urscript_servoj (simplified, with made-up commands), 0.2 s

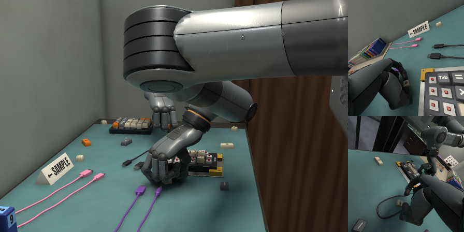R joints 66 68 -70 83 128 -85 -100, 536 -270 33, 0 1 -100, -56 83 1, 9, tips 18 28 107, 25 64 109, 6 44 75, -13 40 67. L joints 84 27 -98 115 59 -101 153, 455 -22 1, 1 0 -100, -71 -70 -1, 9, tips 18 -28 107, 26 -64 109, 6 -44 74, -13 -40 67. Torso joints 576. Camera 243 672 348, 26 -93 -26, -96 -27 0
right: servoj([1.1501, 1.1835, -1.2250, 1.4486, 2.2257, -1.4874, -1.7528])
right: rq_move(232)
right: set_thumb([0.018, 0.028, 0.107])
right: set_index([0.025, 0.064, 0.109])
right: set_middle([0.006, 0.044, 0.075])
right: set_ring([-0.013, 0.040, 0.067])
left: servoj([1.4739, 0.4770, -1.7089, 2.0126, 1.0302, -1.7678, 2.6773])
left: rq_move(230)
left: set_thumb([0.018, -0.028, 0.107])
left: set_index([0.026, -0.064, 0.109])
left: set_middle([0.006, -0.044, 0.074])
left: set_ring([-0.013, -0.040, 0.067])
set_torso([0.576])

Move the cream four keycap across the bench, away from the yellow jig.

right: set_thumb([0.018, 0.029, 0.107])
right: set_index([0.025, 0.063, 0.109])
right: set_middle([0.006, 0.044, 0.074])
left: servoj([1.4741, 0.4759, -1.7087, 2.0114, 1.0296, -1.7672, 2.6766])
left: rq_move(236)
left: set_thumb([0.018, -0.030, 0.107])
left: set_index([0.026, -0.061, 0.109])
